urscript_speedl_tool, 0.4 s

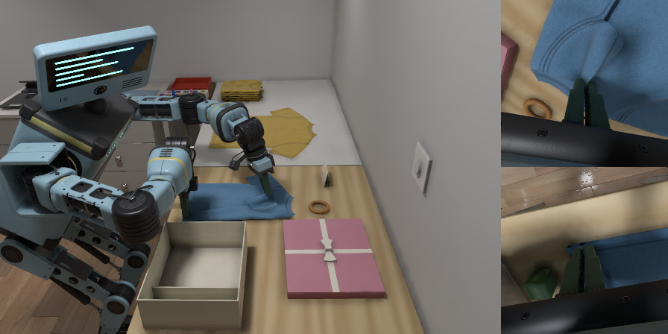R -231 754 1053, 0 99 -13, 4 13 99, 4. L 26 731 1116, 25 96 -14, -34 22 91, 4. Base. Camera 1581, -2 50 87, 100 4 0

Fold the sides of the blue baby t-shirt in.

speedl(in_tool([0.000, 0.006, 0.008, -0.08, 0.00, 0.00]), a=5) # right
rq_move(245) # right
speedl(in_tool([0.003, 0.021, 0.050, -0.12, 0.06, -0.17]), a=5) # left
rq_move(246) # left
set_base([0.000, 0.000, 0.000])
